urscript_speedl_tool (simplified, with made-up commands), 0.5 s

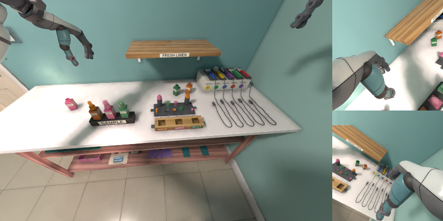R 422 48 369, 0 100 0, -10 0 100, 119, tips 21 -14 152, 30 130 154, 6 130 155. L -387 191 532, -1 100 0, -21 0 -98, 62, tips 21 -15 153, 33 -96 155, 9 -99 155. Base. Head -5 45. Camera 512, 0 71 70, 100 0 0

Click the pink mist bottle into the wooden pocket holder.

right: speedl(in_tool([-0.001, 0.001, 0.000, 0.00, 0.00, 0.00]), a=5)
right: rq_move(0)
right: set_thumb([0.000, 0.000, 0.000])
right: set_index([0.000, 0.000, 0.000])
right: set_middle([0.000, 0.000, 0.000])
left: speedl(in_tool([-0.166, 0.045, 0.160, 0.00, 0.01, 1.00]), a=5)
left: rq_move(156)
left: set_thumb([0.001, -0.015, -0.002])
left: set_index([0.000, 0.006, -0.002])
left: set_middle([0.000, 0.007, -0.002])
set_base([0.000, 0.000, 0.000])
set_head([0.00, 0.00])
